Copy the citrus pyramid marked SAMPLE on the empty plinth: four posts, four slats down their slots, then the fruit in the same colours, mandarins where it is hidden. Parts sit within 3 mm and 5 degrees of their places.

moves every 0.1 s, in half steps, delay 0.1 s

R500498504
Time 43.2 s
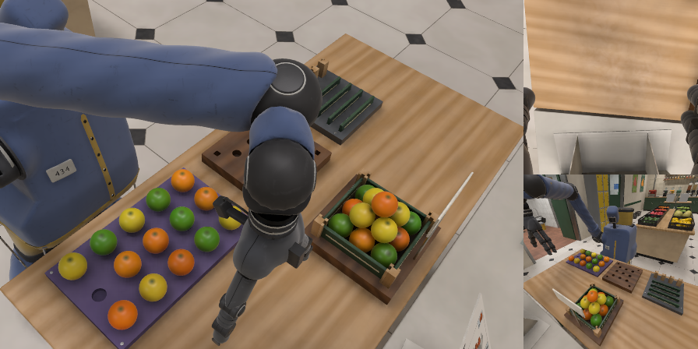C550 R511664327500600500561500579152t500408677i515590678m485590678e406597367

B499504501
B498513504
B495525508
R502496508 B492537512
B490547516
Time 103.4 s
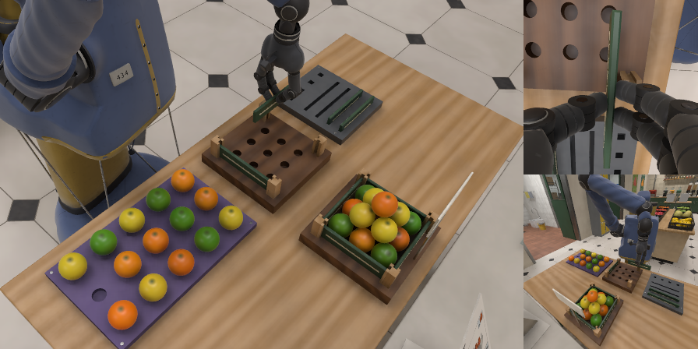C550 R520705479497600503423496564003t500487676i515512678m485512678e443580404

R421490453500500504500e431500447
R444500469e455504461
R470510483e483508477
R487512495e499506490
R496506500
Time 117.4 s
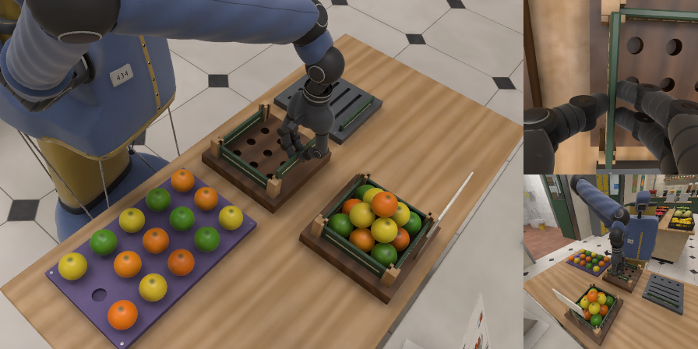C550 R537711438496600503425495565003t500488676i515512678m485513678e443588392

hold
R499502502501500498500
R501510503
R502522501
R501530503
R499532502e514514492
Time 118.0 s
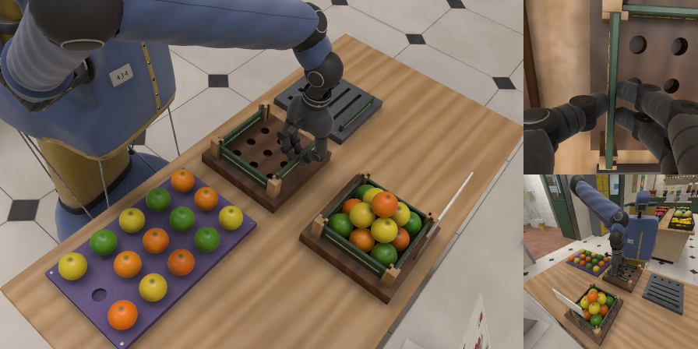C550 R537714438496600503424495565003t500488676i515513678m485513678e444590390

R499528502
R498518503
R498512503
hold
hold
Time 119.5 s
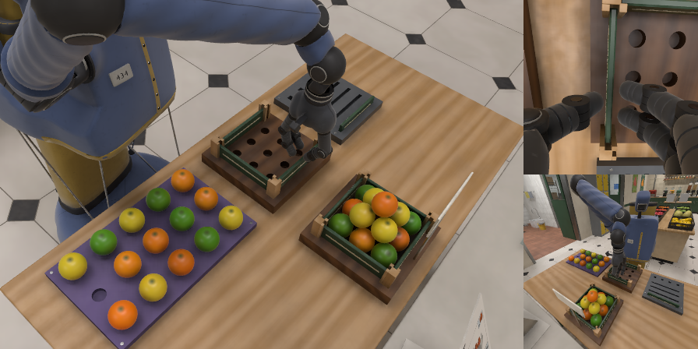C550 R541709443497600503424495565016t500480677i515519678m485519678e446588395

R566492587e571506565
R571506595498498499500e581514568
R574516597e583520569
R572522596497500496500e582526571
R572524596e578530574
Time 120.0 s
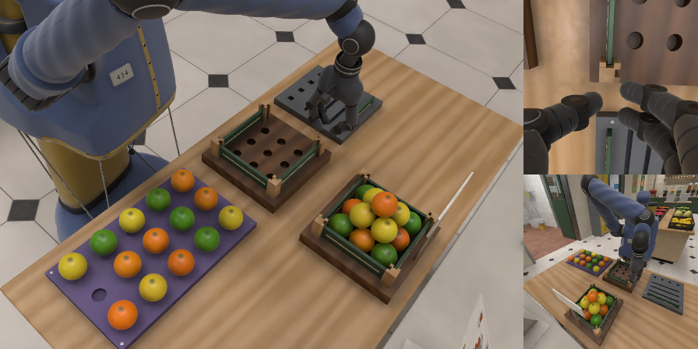C550 R558711464497600502424496565016t500480677i515519678m485519678e462589410

R572524596500498496500e574532576
R572524593500498496500
R567522588
R557520578497500496500
R547516563
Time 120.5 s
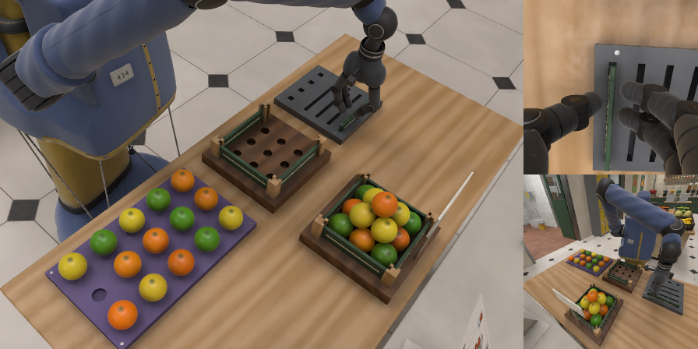C550 R577717488498600500423498564016t500480677i515519678m485519678e482597432

R533510544
R519504524
R508500511
hold
hold
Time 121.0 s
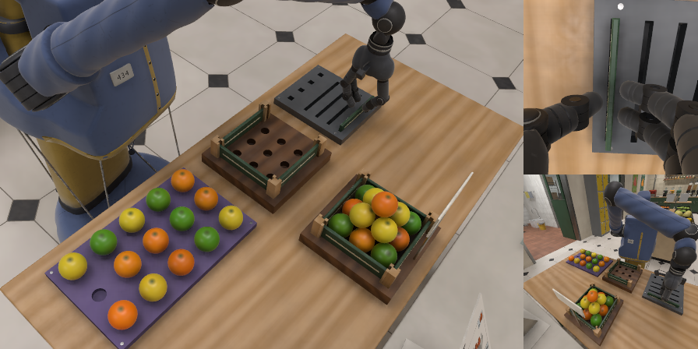C550 R584720496499600500423500564016t500480677i515519678m485519678e489602442

hold
hold
hold
R497498501
hold
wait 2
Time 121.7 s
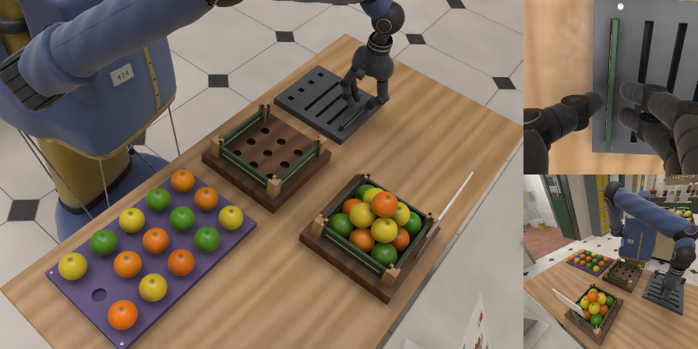C550 R584720496499600500423500564016t500480677i515519678m485519678e489602442

R499504502
R500512504500498500500
R500524504
R498532503
R499528502
R499518502e508508502
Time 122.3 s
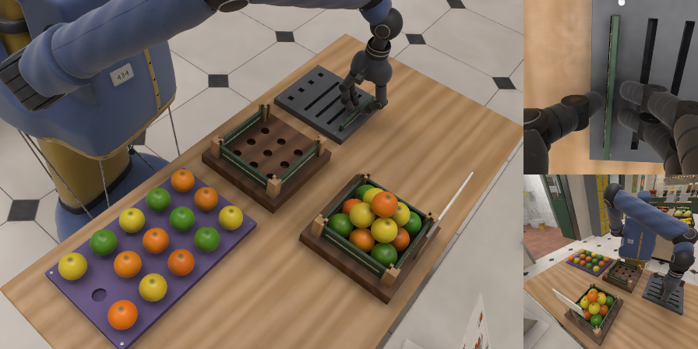C550 R584725496499600500423500564016t500480677i515519678m485519678e491605441

Re504504505
hold
hold
hold
Rt500505500i500494500m500495500
hold
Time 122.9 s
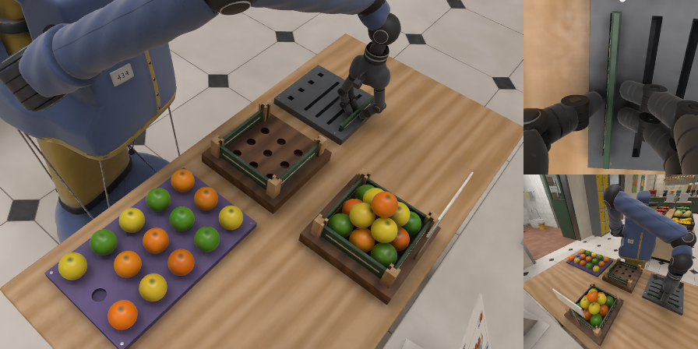C550 R584727496499600500423500564016t500480677i515519678m485519678e491605441

Rt500505500i500494500
Rt500505500i500494500m500495500
Rt500502500i500497500m500495500
Rt500500499i500499499m500495500
R499494502t500505498i500496498m500498499
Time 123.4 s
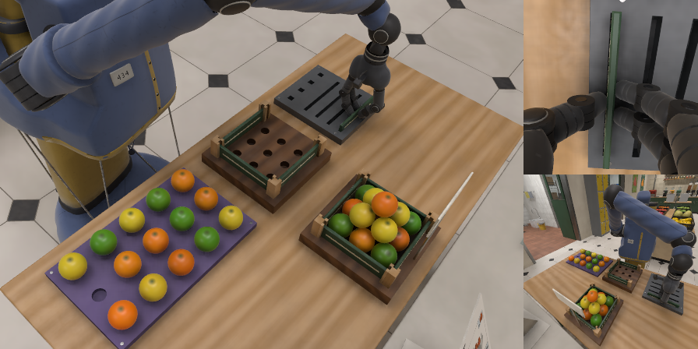C550 R584727496499600500423500564005t500485677i515513679m485513679e491605441

R499488502t500511495i500492496m500495497
R499476502t500516493i500489495m500492495
R497462501t500516493i500488495m500490495
R489452496500494500500t500514494
R475450488500482500500
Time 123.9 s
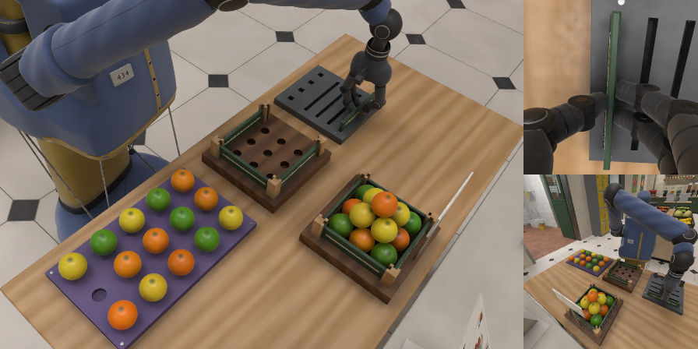C550 R583722496499600500423500563003t500487676i515512678m485512677e488601441

R453454478501466503500
R435460468501450503500
R428466464501438503500e438444472
R428472464501434503500e438446479
R434476467501432503500e442452485
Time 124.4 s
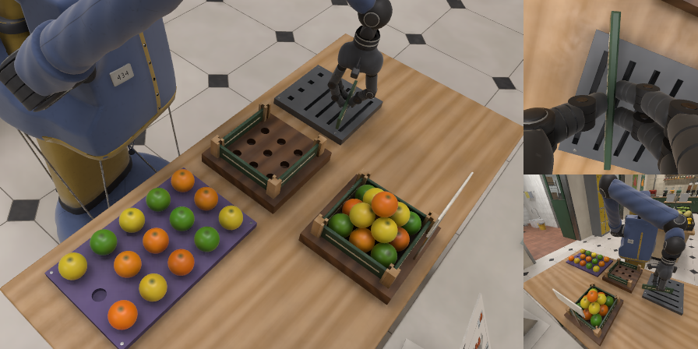C550 R569712489498600500404498526003t500487676i515512678m485512677e473587435

R437478469501432503500
R439478470500434504500
R439478470498434503500
R437478469498434503500
R431476468498434503500e446472479
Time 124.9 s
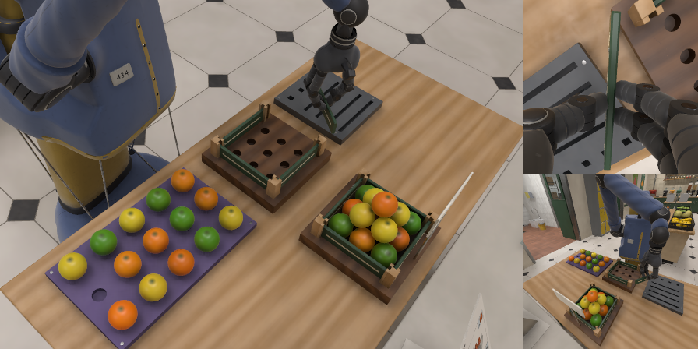C550 R553707480496600499404496471003t500487676i515512678m485512677e460578433

R430480465498438503500e453484457
R431486463498442503500e457490450
R442496472498456503500
R464506487499476502500
R484510496499490502500
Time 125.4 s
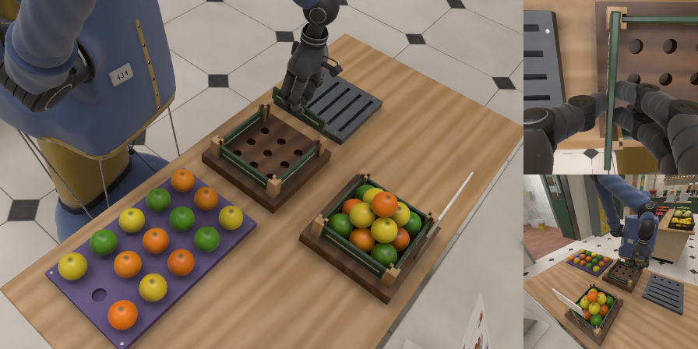C550 R534704471496600495435494424003t500487676i515512678m485512677e445572424

hold
hold
hold
R498498503
hold
hold
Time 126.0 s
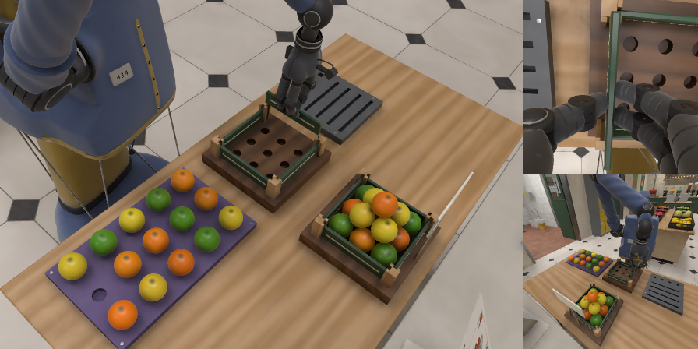C550 R533705470495600495437493423003t500487676i515512678m485512677e445572424

R500498504
hold
R500498504
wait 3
R501500503502502501500
R502504505503504502500
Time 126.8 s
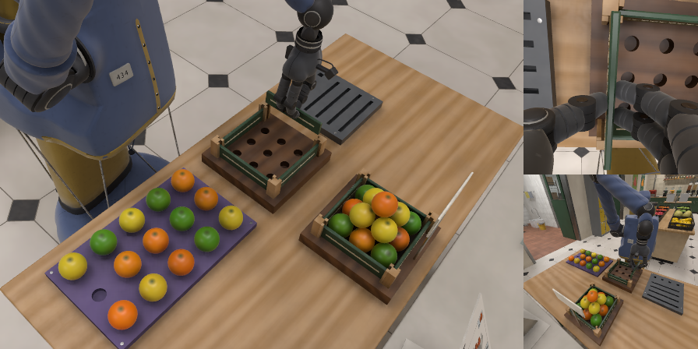C550 R533705470495600495437493423003t500487676i515512678m485512677e445572424

R500506504
R501508503
R499506502
R499506502
R502504501
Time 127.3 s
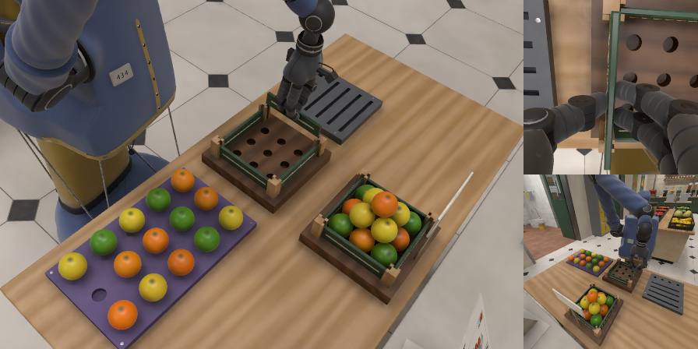C550 R534707471494600497435494424003t500487676i515512678m485512677e447573422

R503504499
R502504501
R501506503
R498506503498500499500
R498506503497500498500
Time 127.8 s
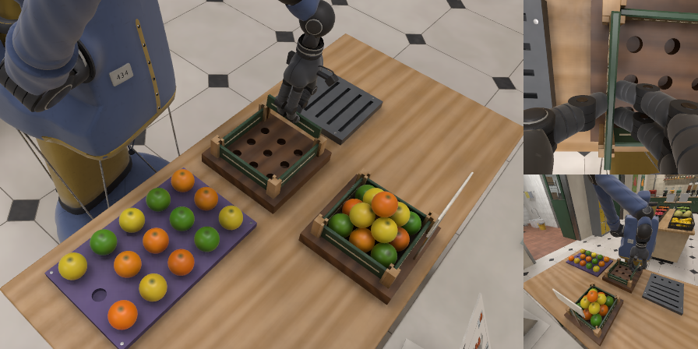C550 R534709470494600497435494424003t500487676i515512678m485512677e448574422

R498506503497500496500
R498506503497500496500
hold
hold
hold
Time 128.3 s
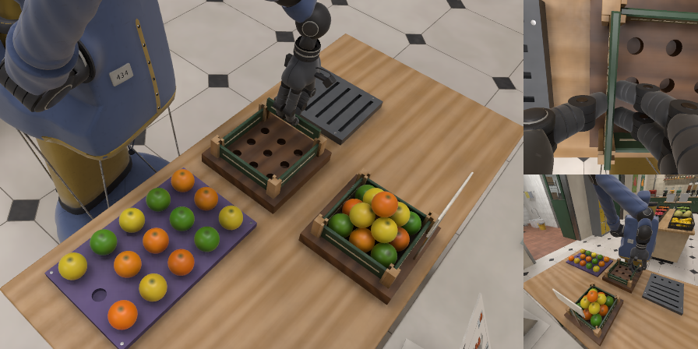C550 R534711470497600495435494424003t500487676i515512678m485512677e448574422

R500504504497502501500
R500512504496502503500
R500524504
R499532502
R497532501
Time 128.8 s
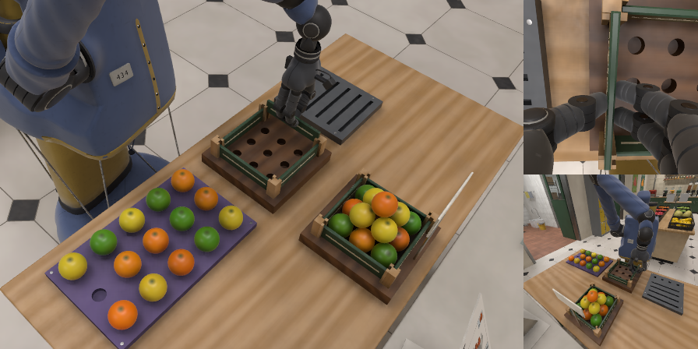C550 R534715471495600493435492425003t500487676i515512678m485512677e452576423

R499528502
R499520502
R499512502
hold
hold
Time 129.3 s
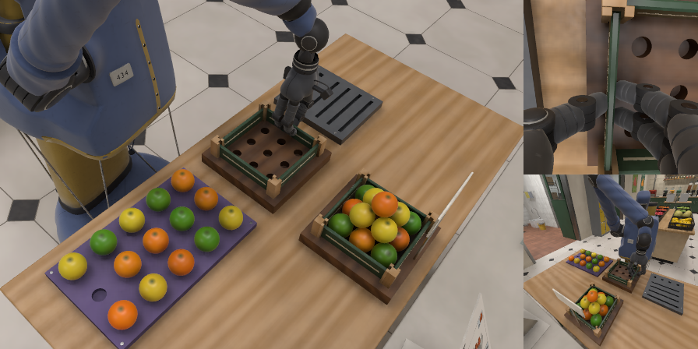C550 R534721470495600494435492425003t500487676i515512678m485512677e455578422

Rt500507497i500494498m500494498
R501500503t500499500i500499500m500499500
R501496503t500498500i500501500m500501500
R500490504t500498500i500503500m500503500e496496507
R500478504t500497500i500504500m500504500
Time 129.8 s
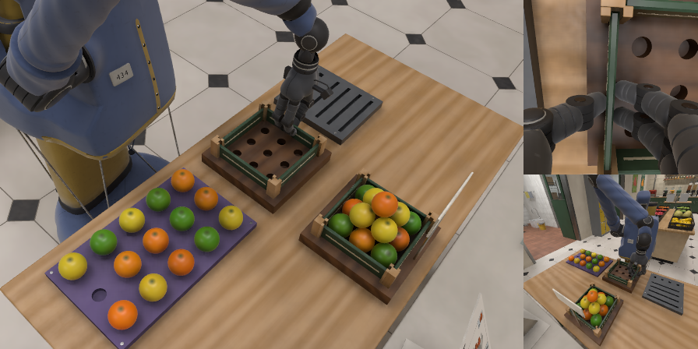C550 R534720471495600494435492425007t500484676i515513678m485514678e454578423

R498466503t500492500i500509500m500508500
R499458502t500484500i500516500m500516500
R499456502t500478500i500523500m500523500
R499450502
R499448502
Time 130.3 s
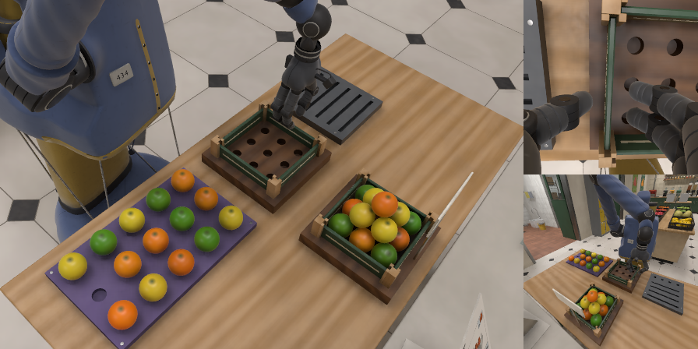C550 R534710471496600494435492425050t500463677i515535678m485535678e448574424

R499458502t500496500m500504500
R501474503e496500495
R501488503e505504491
hold
hold
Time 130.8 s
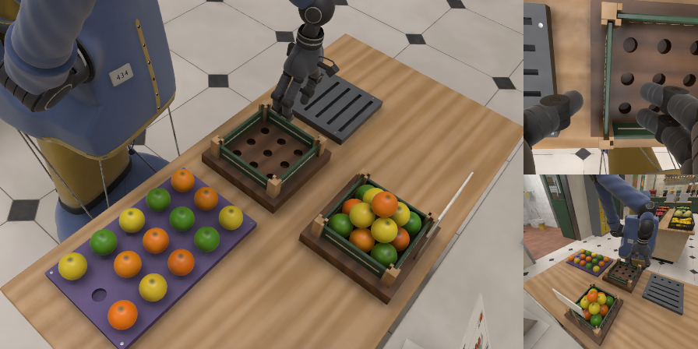C550 R534704470496600494435492425057t500459676i515539678m485539678e446572424

hold
B500500499
B499496490
B496488475
B493480458
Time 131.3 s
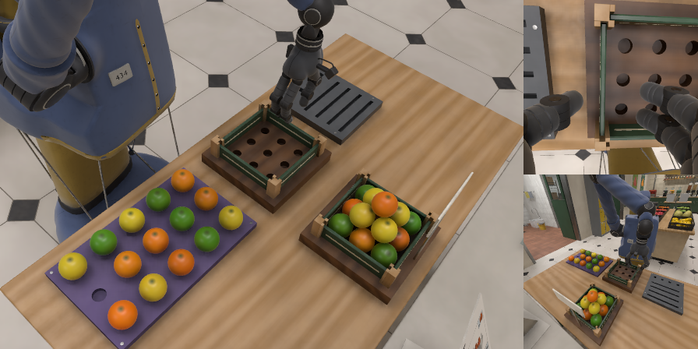C550 R533704467495600493433492426057t500459676i515539678m485539678e444572423

B491475445
B490472437
B490471436
B490473441
B492477451
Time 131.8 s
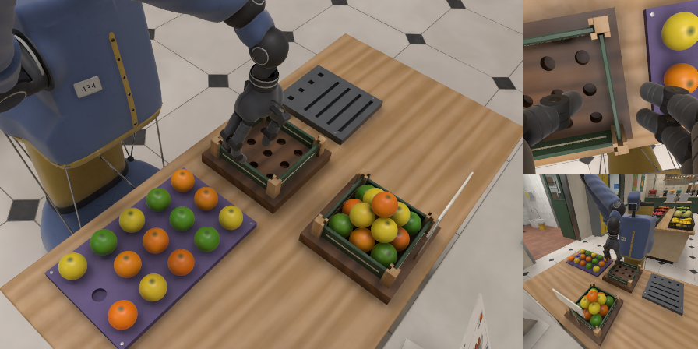C550 R502704427494600495418492443058t500459676i515539678m485539678e405572404

B495484465
B498492483
hold
hold
hold
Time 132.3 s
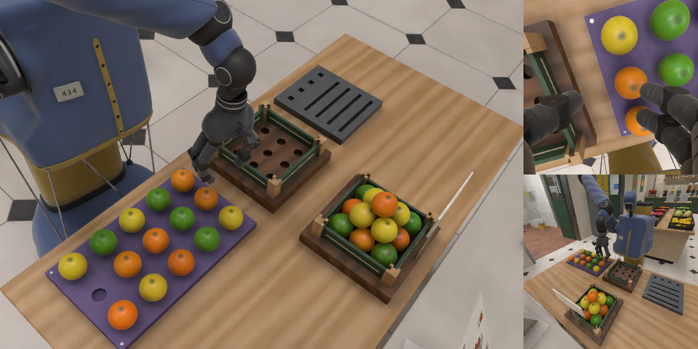C550 R493704418494600495414492449058t500459676i515539678m485539678e394573401

hold
hold
hold
hold
R493494505500504500500
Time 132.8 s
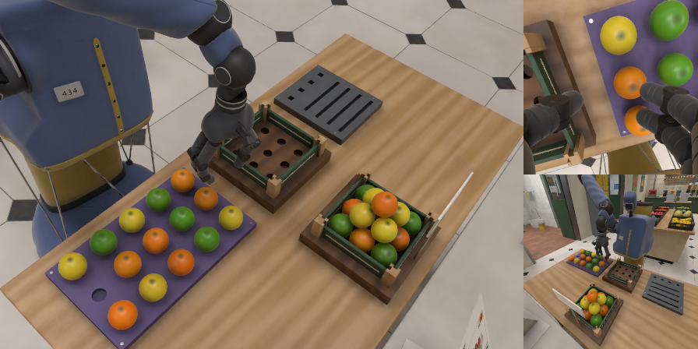C550 R492704418494600495414492449058t500459676i515539678m485539678e394572400

R482492508501510498500
R464502514502524497500
R447520521502540497500
R437534522502554497500e465522439
R436540524503558495500e464526438
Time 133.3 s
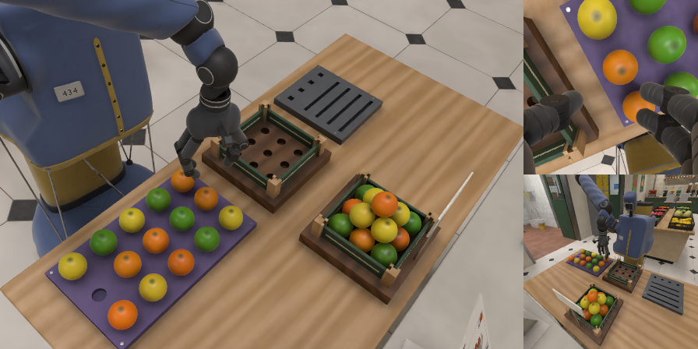C550 R482707421496600498403496475058t500459676i515539678m485539678e386575391

R438540525503554495500e465526444
R443534523502546497500
R458524518501532498500
R475516511500516500500
R489506508500506500500
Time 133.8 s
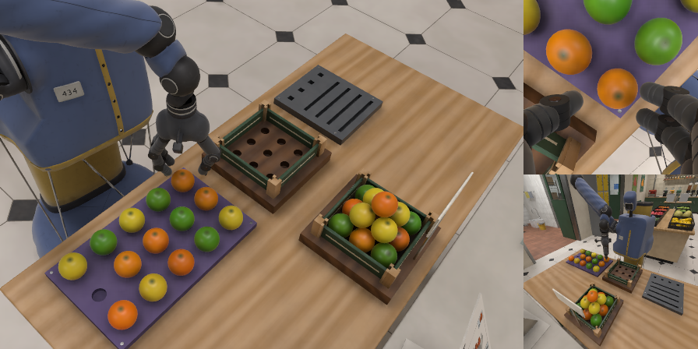C550 R469715426499600500400499509058t500459676i515539678m485539678e380579382

hold
hold
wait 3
R500498500
hold
hold
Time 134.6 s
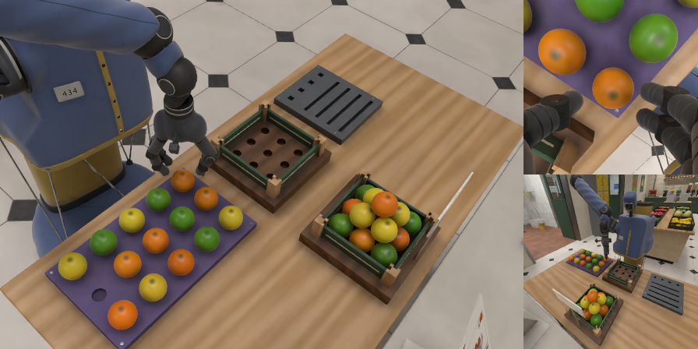C550 R468716426499600500401499511058t500459676i515539678m485539678e379579381

hold
R499516502
R497536501
R499546502
R501546503e527518488
